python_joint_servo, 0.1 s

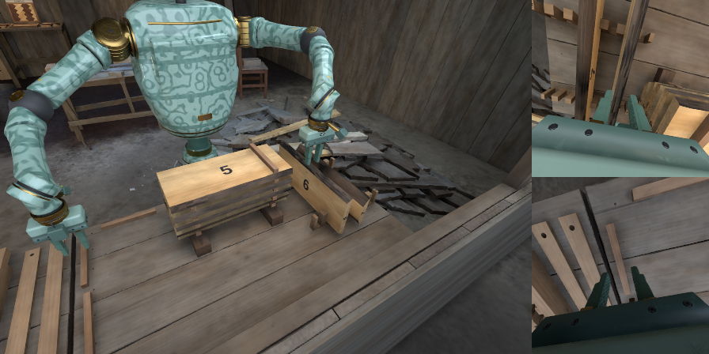R joints 42 59 -50 68 96 -88 -148, 447 -511 72, 1 0 -100, 5 100 0, 38. L joints 97 25 -117 66 127 -80 -123, 570 209 197, 0 -1 -100, -5 -100 1, 28. Torso joints 418. Base. Camera 1082 -316 671, -66 44 -61, 53 85 3
right.servo_j([0.731, 1.025, -0.879, 1.183, 1.674, -1.538, -2.590])
right.gripper.move(0.038)
left.servo_j([1.701, 0.445, -2.042, 1.156, 2.225, -1.404, -2.143])
left.gripper.move(0.028)
torso.move(0.418)
base.move(0.000, 0.000, 0.000)

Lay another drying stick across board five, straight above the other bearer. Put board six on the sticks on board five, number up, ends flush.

right.servo_j([0.729, 1.020, -0.879, 1.174, 1.664, -1.528, -2.595])
